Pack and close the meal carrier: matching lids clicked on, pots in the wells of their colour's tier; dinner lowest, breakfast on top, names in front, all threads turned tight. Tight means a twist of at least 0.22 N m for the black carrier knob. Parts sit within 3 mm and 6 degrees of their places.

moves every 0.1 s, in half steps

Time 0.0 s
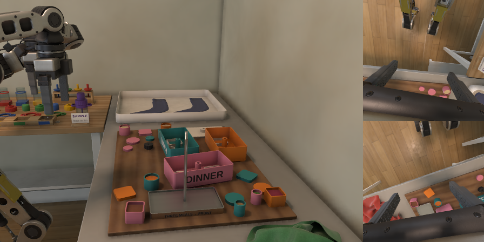C519 R420558454500600500499500600110e373515401 L383563519500600500498500600110e389524589

hold
R508504486500506500500 L512500514500494500500
R519512466500514500500 L529502534500486500500
R531520444500522500500 L547502557500476500500e469504558
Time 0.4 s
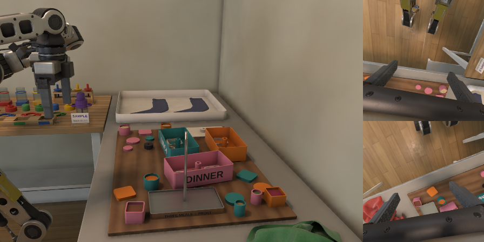C519 R423559450500600500505500600110e372516400 L387563524500600500491500600110e388526593

R539524431500528500500 L561502573500468500500e457500569
R537524431500528500500 L567500583500464500500e457510567
R531520444500522500500 L571502585500462500500e465520555
R521512464500540500500 L571504587502462500500e465518549
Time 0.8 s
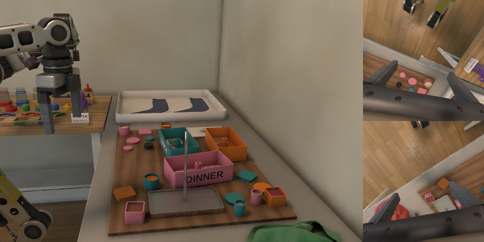C519 R430564437500600500522500598110e371520396 L400563540500600500468500595110e380528606

R508504486498574500500 L571502587502464500500e463502539
R502500498498598500500 L571500585500464500500e468500532
R500498502500606500500 L571502585500462498500
R500500502500606500500e494486504 L569502585502464498500
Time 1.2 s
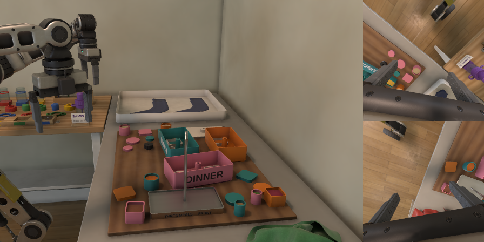C519 R431564436500600500582500557110e371518397 L416564561500600500441500581110e373529614

R500500500500606500500 L569502583502464500500
R500500500500606500500 L561502571500468500500
R500500500500608500500e494484506 L547502557500474498500
R500500500500608500500 L529502534502460498500
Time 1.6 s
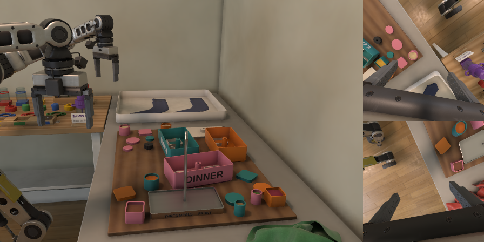C519 R431564436500600500598500481110e370515398 L428564575500600499424500565110e372531615

R498500500500606500500 L514500514502428500500
R500500500500606500500e500498502 L504500500500406500500
R500500500500606500500 L500500498500400498500
R500500500500606500500 L498500500500400500500e494488500
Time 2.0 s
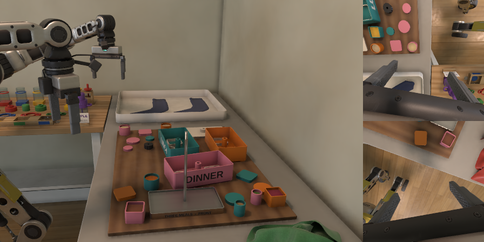C519 R431564436500600500557500418110e369514399 L429564576500600500400500503110e372531615

R500500500500606500500e502502500 L500498500500400500500
R500500500500606500500 L500498498500400500500
R500502500500606500500e502504498 L500500498500400500500
R500498500500606500500 L500500500500400500500
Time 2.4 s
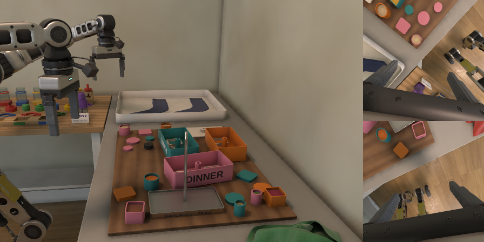C519 R431564436500600500492500400110e369514398 L429564576500600500419500442110e371528615

R500500500500608502500 L500500500500400500500
R500500500500608500500e502504498 L500500500500398500500
R500500500500606500500 L500500500500398500500
R500500498500578500500 L500500500500400500500
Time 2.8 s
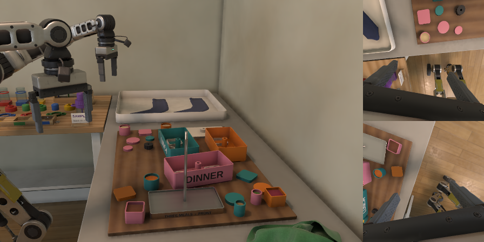C519 R431564436500600500419500442110e369514398 L429564576500600500489500401110e371527615

R500500500500536500500 L500500500500400500500e496488498
R500500502500510500500 L500500500500400500500
L500500500500398500500
L500502500500398500500
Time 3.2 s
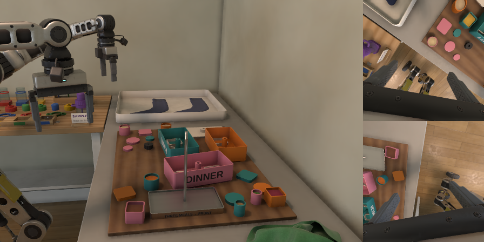C519 R431564436500600500414500450110e369514399 L429564576500600500560500420110e370525615

L500500500500400500500
L500498498500426500500e496488496
L500500500500464500500
hold
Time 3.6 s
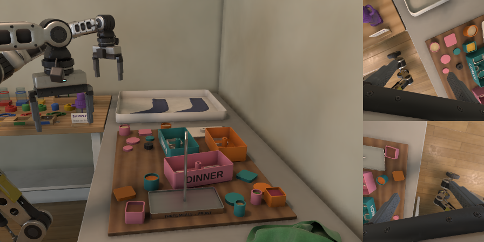C519 R431564436500600500414500449110e369514399 L429564576500600500588500452110e369524614

hold
L500500500
B502500496
B507500486
B514500472
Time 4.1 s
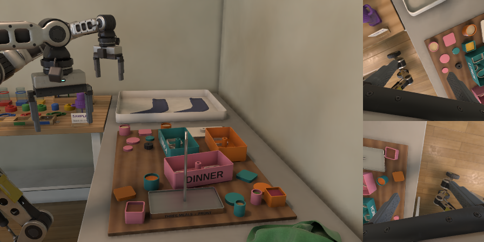C519 R431564434500600500413500451110e368514398 L431564574501600500587500451110e372524613

R502502496 B520499459
R500502496 L502500496 B526499447
L502500496 B531498437
R500500498 B534498430
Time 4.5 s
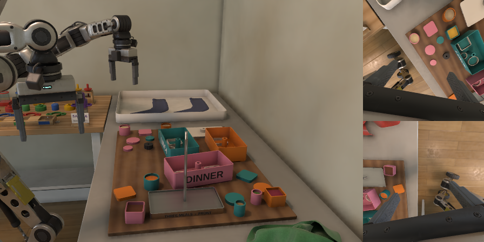C519 R429564417500600500407500464110e362514390 L451564555500600500579500438110e398524603

L502500498500502502500 B536497426
B536497425
L500500500500500500500 B536498426
B534498430
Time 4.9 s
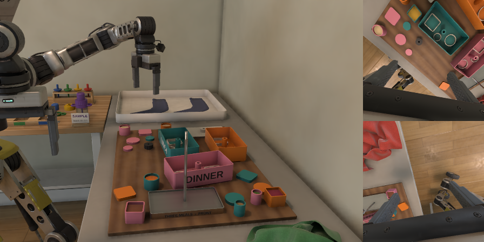C519 R424564395500600500401500483110e351514381 L472564526499600500564500424110e434524580

B531498437
B526498446
B521499457
B514500470
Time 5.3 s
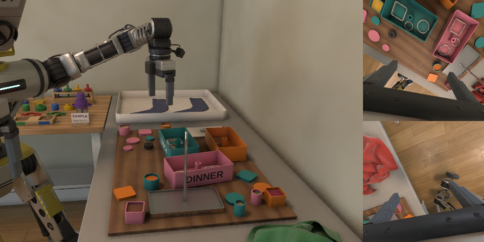C519 R414564374500600500400500502110e342514376 L487564494500600500549500413110e456524558

R501500502 L499500503 B508500484
R502500503 L499498506 B503500498
B505500511
B511500524
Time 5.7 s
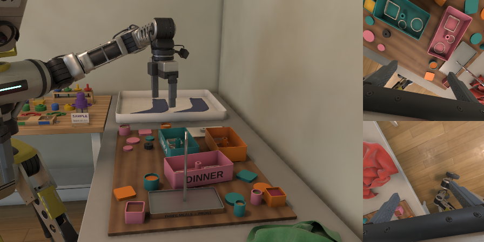C519 R415564372501600500400501504110e343514375 L489564491500600500547500412110e460524556

R503500501 L503502501 B518501536
B524501547
R504500503 L501502502 B529501557
R503500501 B533502565
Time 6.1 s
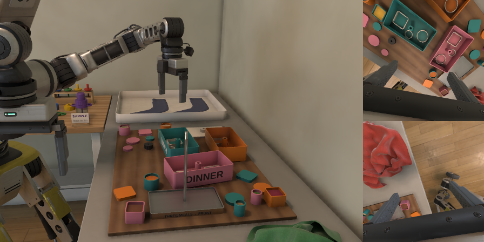C519 R439564377500600500400500491110e367514370 L496564505500600500559500419110e459524565

R503500501501498502500 L501500502500498500500 B536503571
B538503575
B539502578
B538502578
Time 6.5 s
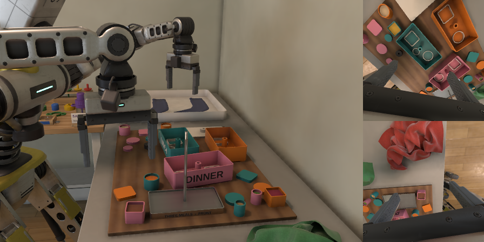C519 R472564390499600500404500471110e409514369 L504564526500600500574500432110e454524579

B537503576
B535503571
B533502565
B528501557
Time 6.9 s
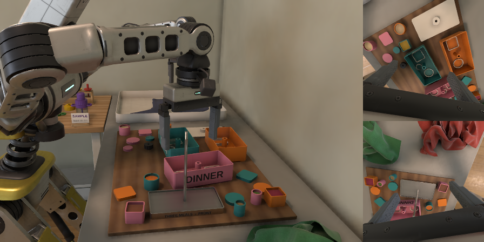C519 R510564414499600500414499449110e448514377 L507564554500600500588500452110e447524592

L500500498 B523501547
R498500498 B518501536
B512501524
L500500498 B506500512
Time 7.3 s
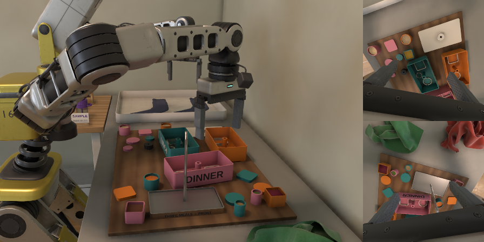C519 R525564428499600500421499439110e468514385 L506564567500600500593500463110e443524598

R496498498500502498500 L501498496500502500500
hold
hold
hold
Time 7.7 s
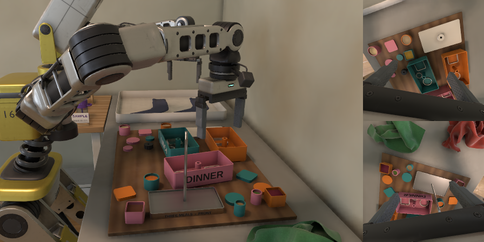C519 R525564429500600500420500439110e468514384 L506564567500600500593500462110e443524598

hold
E500511
E499532
E498552
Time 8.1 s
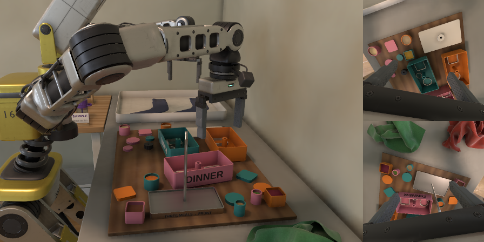C519 R525564429500600500420500439110e468514384 L506564567500600500593500462110e443524598

E498554
hold
hold
hold
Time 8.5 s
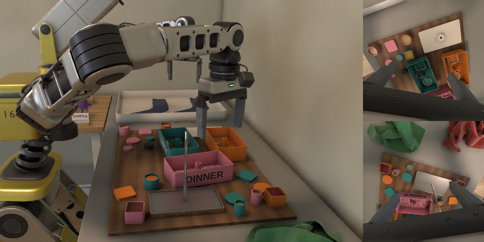C519 R525564429500600500420500439110e468514384 L506564567500600500593500462110e443524598

hold
hold
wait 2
R490486515500492500500
R478472533498484500500
